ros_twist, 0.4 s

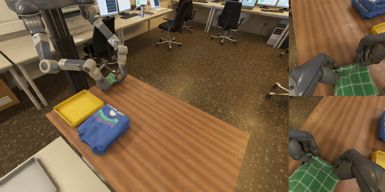R 537 -51 833, -48 38 -79, 86 1 -52, 0, tips 18 41 123, 20 56 125, 4 54 124, -13 50 121, -28 52 109. L 535 44 834, -47 -40 -78, -85 -1 52, 0, tips 17 -40 123, 21 -55 125, 4 -54 125, -13 -49 122, -28 -51 109. Base. Camera 1293 -529 1514, -46 57 -68, 77 64 1

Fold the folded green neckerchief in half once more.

right_twist: {linear: {x: 0.025, y: -0.001, z: -0.006}, angular: {x: 0.01, y: 0.03, z: 0.00}}
right_gripper: {position: 0.000}
right_thumb: {thumb_x: 0.000, thumb_y: 0.000, thumb_z: 0.000}
right_index: {index_x: 0.000, index_y: 0.000, index_z: 0.000}
right_middle: {middle_x: 0.000, middle_y: 0.000, middle_z: 0.000}
right_ring: {ring_x: 0.000, ring_y: 0.000, ring_z: 0.000}
right_little: {little_x: 0.000, little_y: 0.000, little_z: 0.000}
left_twist: {linear: {x: 0.027, y: 0.001, z: -0.005}, angular: {x: 0.00, y: 0.02, z: 0.00}}
left_gripper: {position: 0.000}
left_thumb: {thumb_x: 0.000, thumb_y: 0.000, thumb_z: 0.000}
left_index: {index_x: 0.000, index_y: 0.000, index_z: 0.000}
left_middle: {middle_x: 0.000, middle_y: 0.000, middle_z: 0.000}
left_ring: {ring_x: 0.000, ring_y: 0.000, ring_z: 0.000}
left_little: {little_x: 0.000, little_y: 0.000, little_z: 0.000}
cmd_vel: {linear: {x: 0.000, y: 0.000}, angular: {z: 0.000}}
